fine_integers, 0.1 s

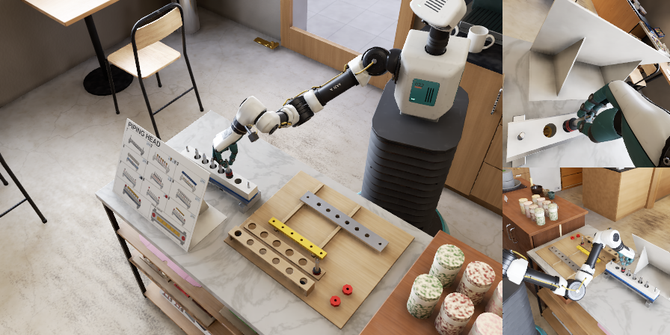R 514 -564 960, 2 2 -100, 59 -81 0, 4, tips 15 37 124, 23 55 126, 6 57 125, -10 43 56, -22 42 51. Base. Camera 1520 45 2160, -61 -32 -73, -40 91 -6
51407,-56422,95983,-29742,-9678,-420,381,1475,3720,12444,2332,5515,12580,593,5688,12527,-1017,4282,5604,-2184,4165,5097,0,0,0

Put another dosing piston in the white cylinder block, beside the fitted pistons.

51515,-56524,95069,-29710,-9675,-390,0,1672,4824,12052,2263,4968,12374,642,5167,12318,-1053,4238,5566,-2144,4162,5090,6,-10,-2
